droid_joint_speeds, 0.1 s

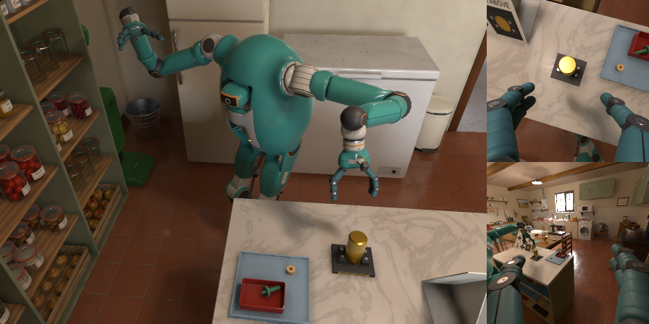R joints 42 56 32 118 -60 76 -104, 383 -231 514, 34 94 -7, 94 -34 1, 126, tips 0 -75 146, 12 74 147, -12 74 147. L joints -42 74 68 116 -103 99 -36, 222 629 241, 13 28 -95, 82 -57 -5, 100, tips 0 59 146, 12 -58 147, -12 -58 147. Torso joints 468. Base. Camera 1023 1030 1047, -52 -58 -63, -74 68 -2

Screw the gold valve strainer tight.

done
